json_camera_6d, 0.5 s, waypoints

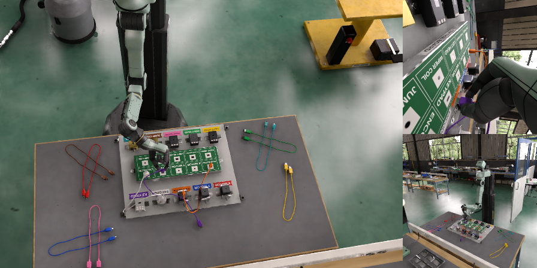R -189 165 2027, 14 96 25, 98 -16 6, 3, tips 20 41 149, 21 73 150, 8 54 76, -14 51 67. Base. Camera 2754, 8 -48 -87
{"arm": {"position": [-0.189, 0.165, 2.027], "rotation": [-0.099, -0.239, 0.966, 0.985, -0.163, 0.060], "gripper": 0.003, "thumb": [0.020, 0.041, 0.149], "index": [0.021, 0.073, 0.150], "middle": [0.008, 0.054, 0.076], "ring": [-0.014, 0.051, 0.067]}, "base": [0.000, 0.000, 0.000]}

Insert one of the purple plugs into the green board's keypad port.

{"arm": {"position": [-0.189, 0.164, 2.027], "rotation": [-0.079, -0.253, 0.964, 0.982, -0.185, 0.032], "gripper": 0.000, "thumb": [0.021, 0.056, 0.144], "index": [0.023, 0.059, 0.146], "middle": [0.008, 0.054, 0.076], "ring": [-0.014, 0.051, 0.067]}, "base": [0.000, 0.000, 0.000]}
